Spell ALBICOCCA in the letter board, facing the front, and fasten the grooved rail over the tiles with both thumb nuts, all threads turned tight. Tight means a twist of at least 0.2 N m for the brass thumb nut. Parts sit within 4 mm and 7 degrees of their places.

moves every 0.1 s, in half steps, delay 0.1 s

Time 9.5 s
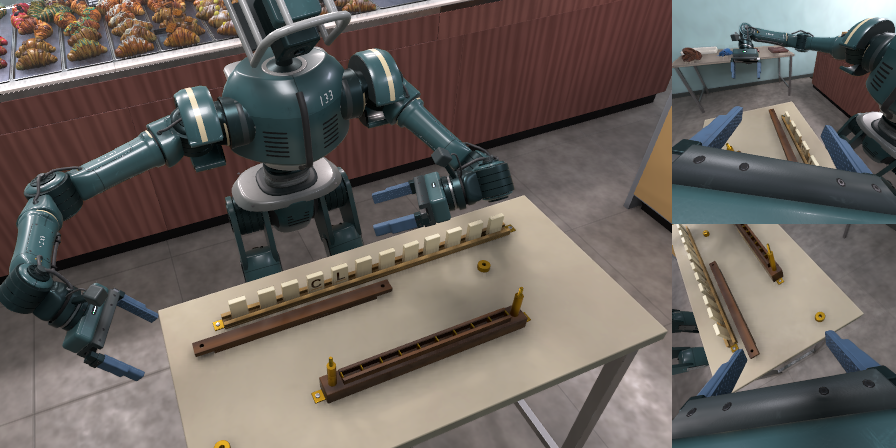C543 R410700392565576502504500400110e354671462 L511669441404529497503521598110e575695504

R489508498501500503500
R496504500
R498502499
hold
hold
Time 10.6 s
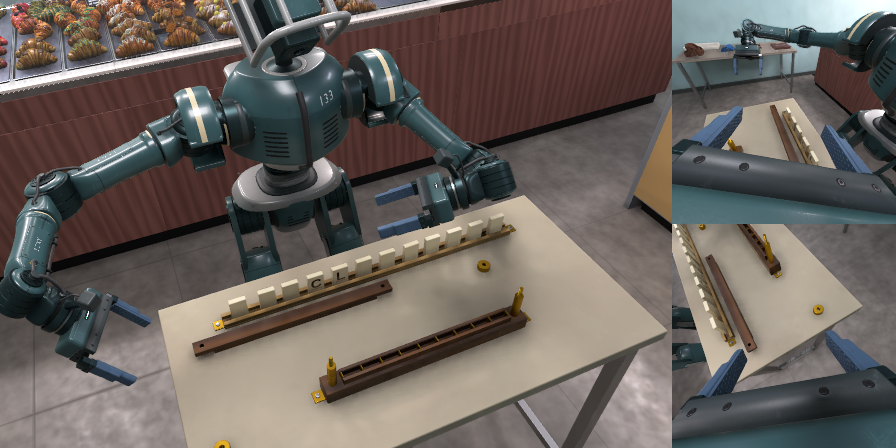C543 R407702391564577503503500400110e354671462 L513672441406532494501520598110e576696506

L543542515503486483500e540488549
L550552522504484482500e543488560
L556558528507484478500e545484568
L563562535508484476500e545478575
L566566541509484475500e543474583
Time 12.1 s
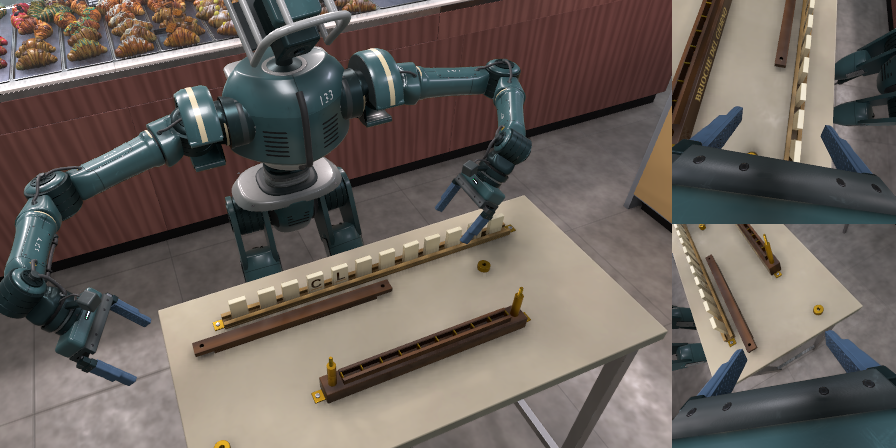C543 R407702391564577503503501400110e354671462 L558716483447582478467503594110e597671568

L518518547509492494500
L511512535506494494500
L506506520
L502502508503500499500
hold
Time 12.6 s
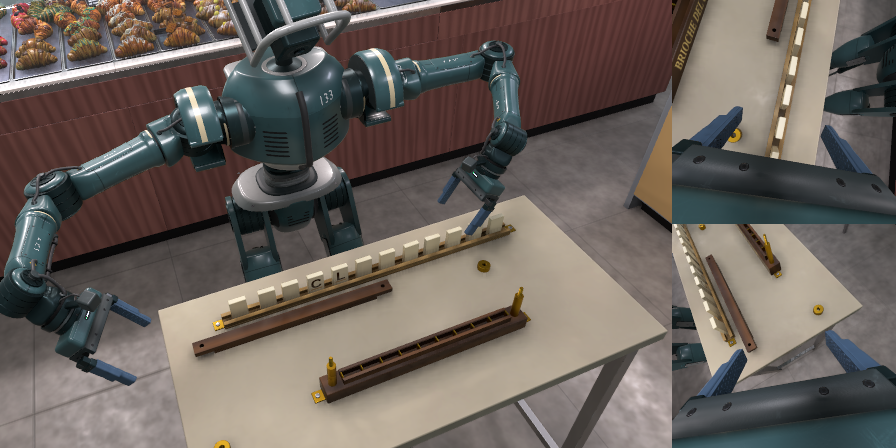C543 R407702391564577502503500400110e354671462 L561720493452586480462500593110e595664578

hold
L500500500500500500460
L500500500500500500460
L500500500500500500460
L500500500500500500460
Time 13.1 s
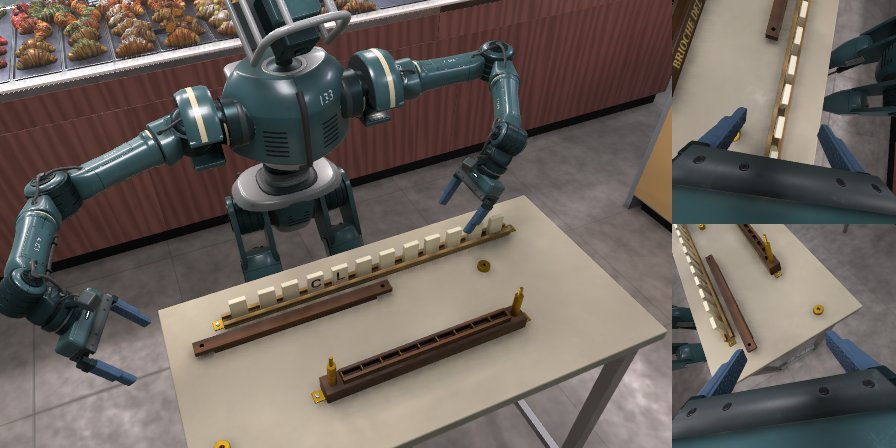C543 R407702391564577502503500400110e354671462 L561720493452586481462499593090e595664578

L500500500500500500460
L500500500500500500460
L500500500500500500461
hold
hold
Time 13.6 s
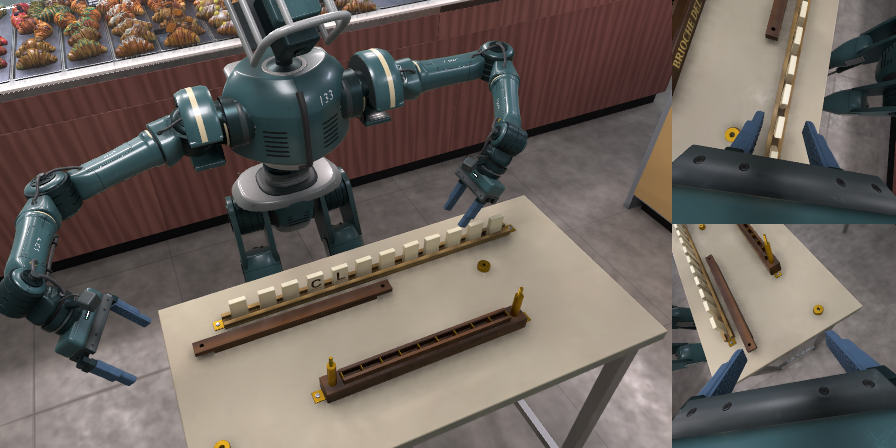C543 R407702391564577502503500400110e354671462 L561720493452586481462499593045e595664578

hold
hold
hold
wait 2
L500518500
L502538501
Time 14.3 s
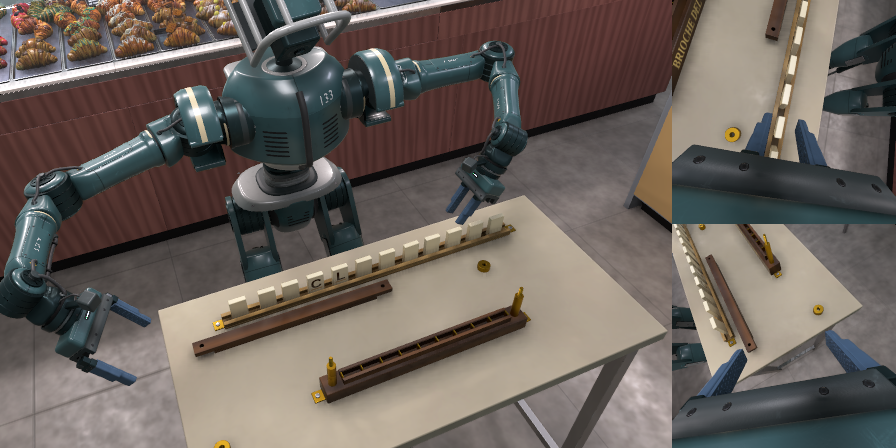C543 R407702391564577502503500400110e354671462 L561721493452586481462499593033e595664578

L503548499498500499500
L501548498
L500542500
L500534500
L500518500
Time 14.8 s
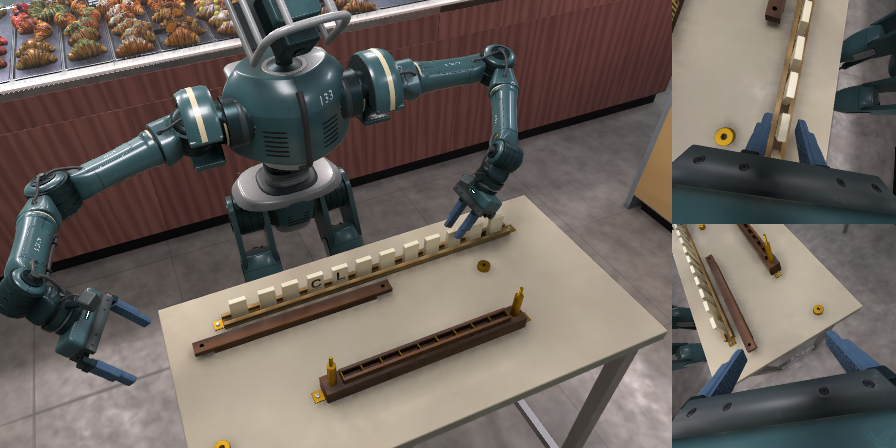C543 R407702391564577503503500400110e354671462 L561733493452586481462500593033e595667576

hold
hold
L500500500500500500466
hold
hold
hold
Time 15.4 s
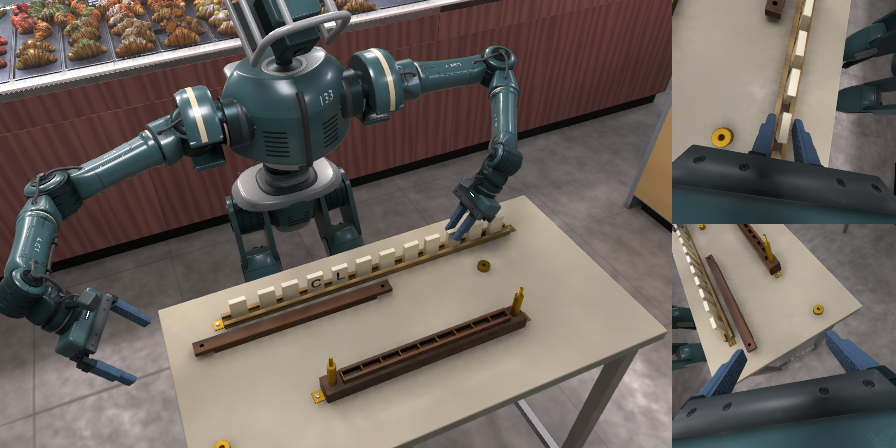C543 R407702391564577503503500400110e354671462 L561734493452586481462500593015e596667576

hold
hold
L500496500
L500478500
L500456500
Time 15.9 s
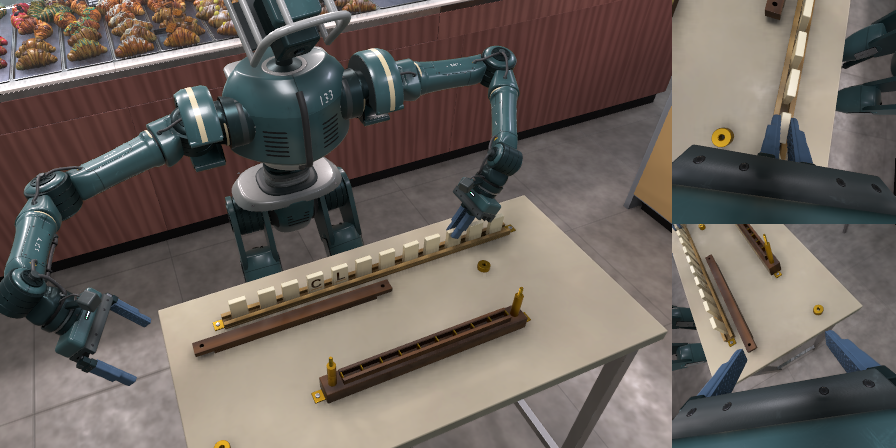C543 R407702391564577503503500400110e354671462 L562732493452586480462500593011e595666576

L499432497
L500420488
L507430462
L512452435
L515476415e518542410
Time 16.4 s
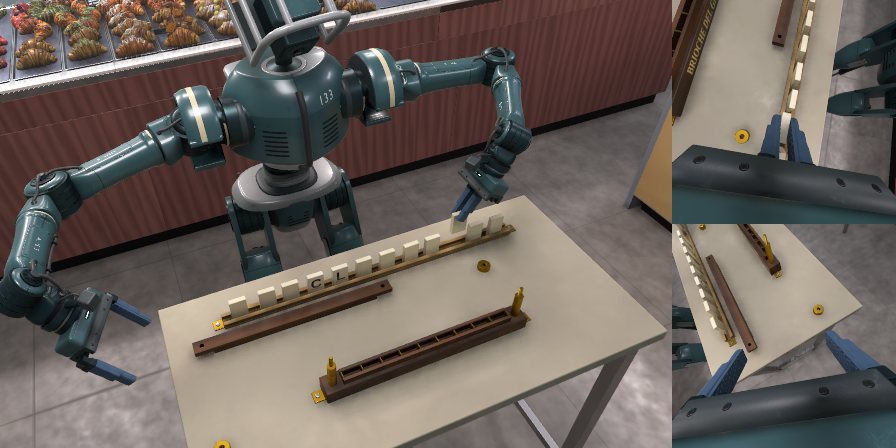C543 R407702391564577502503500400110e354671462 L563715485452586481462500593011e597669571

L517492405e513540404
L517496400e505538397
L516498402e497532402
L518498403
L519500401
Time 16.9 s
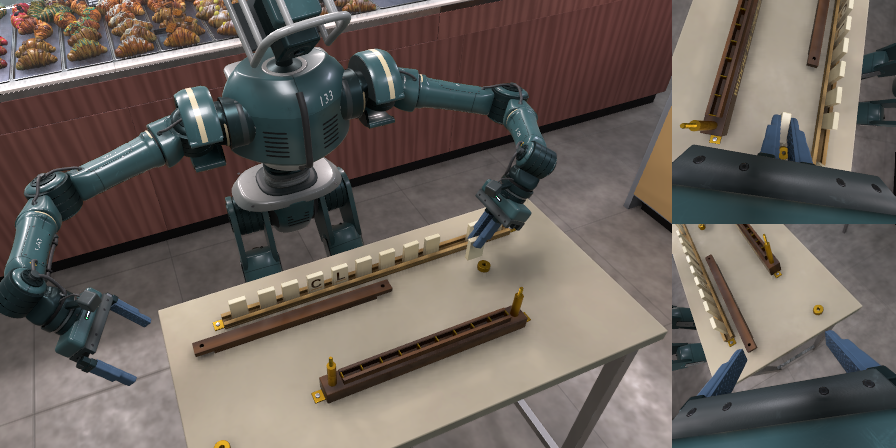C543 R407702391564577502503500400110e354671462 L567713461452586481463500593011e598677548

L521502402
L523504403
L526514413
L528526425
L520534453
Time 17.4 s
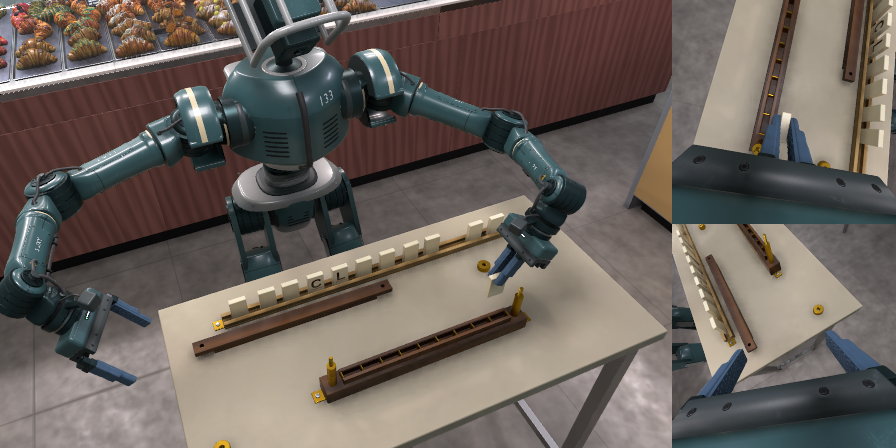C543 R407702391564577502503500400110e354671462 L574715434452586481463499593011e590680518

L510536480
L505526496
L503512499
L500504500
hold
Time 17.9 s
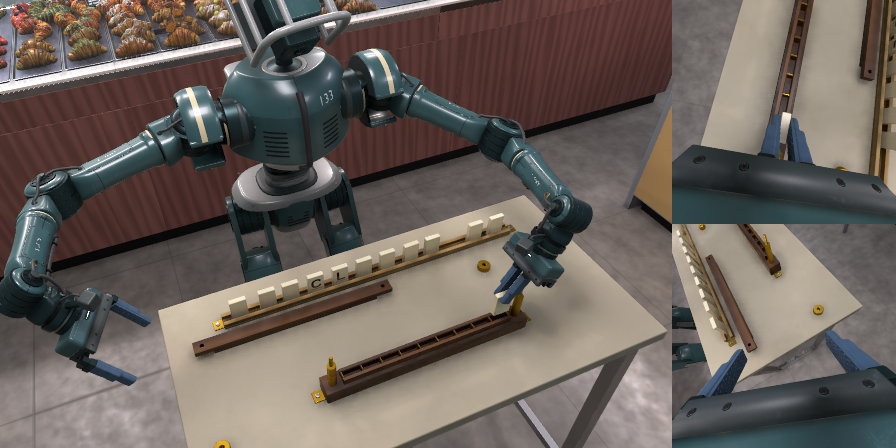C543 R407702391564577502503500400110e354671462 L575721431453586481462500593011e588681515

hold
hold
L502510501501500503500
L502520501
L500524500
L500522500
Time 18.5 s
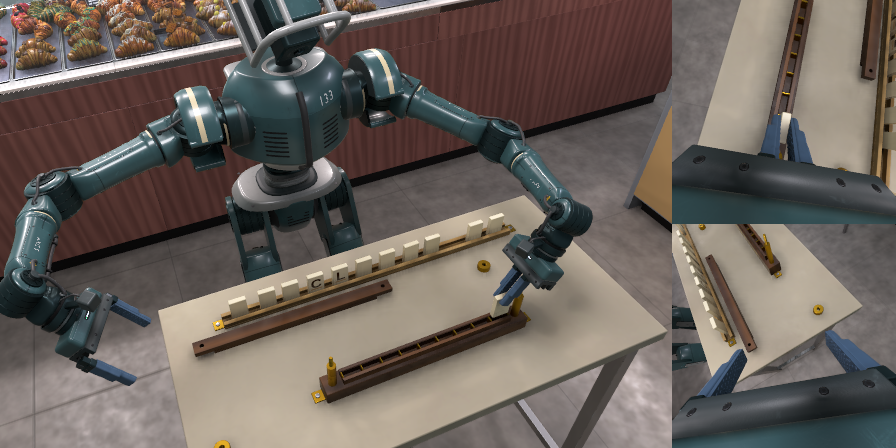C543 R407702391564577503503500400110e354671462 L575724431452585481462499593011e588683515

L500520500
L500520500
L500512500
hold
hold
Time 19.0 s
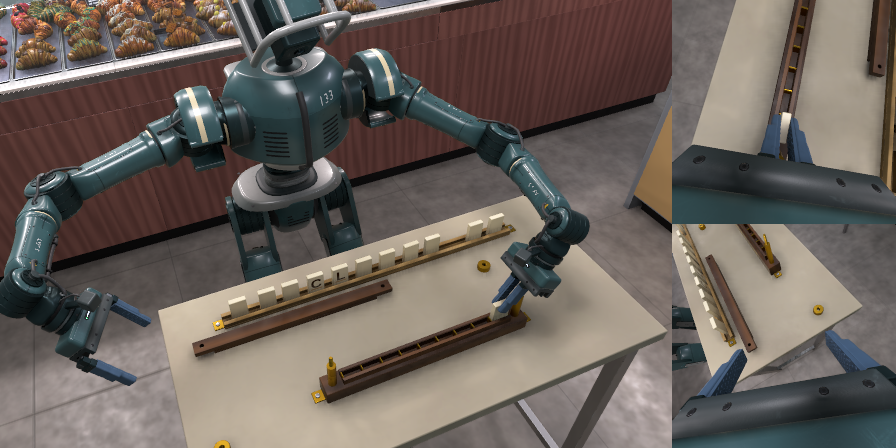C543 R407702391564577502503500400110e354671462 L575728431452585481462500593011e587684515

L500502500502500501519
hold
L500502500500500500500
hold
L502496501
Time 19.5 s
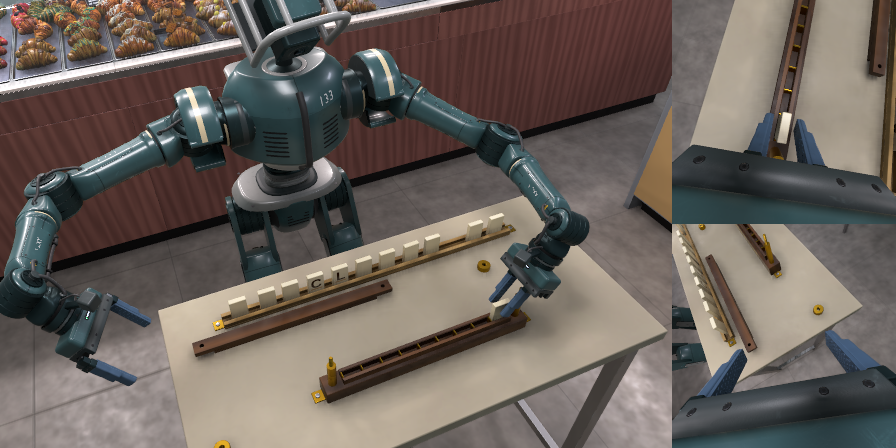C543 R407702391564577503503500400110e354671462 L575728431452585481463499593030e587684515

L500474500
L496452500
L477442502
L455446505500500500504
L426464506
